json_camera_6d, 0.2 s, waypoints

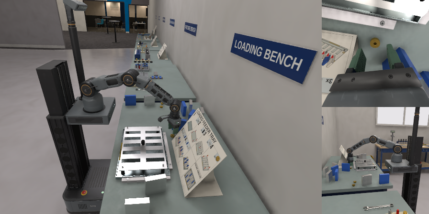R 86 158 1226, -5 88 47, -43 -44 79, 53. Base. Camera 779, 4 -88 -47
{"arm": {"position": [0.086, 0.158, 1.226], "rotation": [-0.902, 0.161, -0.400, -0.428, -0.444, 0.787], "gripper": 0.053}, "base": [0.000, 0.000, 0.000]}

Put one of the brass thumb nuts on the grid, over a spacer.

{"arm": {"position": [0.086, 0.164, 1.229], "rotation": [-0.903, 0.166, -0.397, -0.428, -0.443, 0.788], "gripper": 0.054}, "base": [0.000, 0.000, 0.000]}
